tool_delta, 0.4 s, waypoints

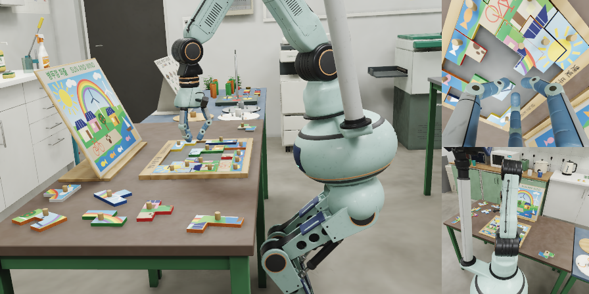R -103 323 1368, -1 100 -1, -100 -1 -1, 24, tips 0 -20 146, 17 10 147, -17 10 147. Base. Camera 402, -1 26 97, 100 6 0

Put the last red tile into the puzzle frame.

R501500500500500500501t500500499i501501500m500500500 B506556501
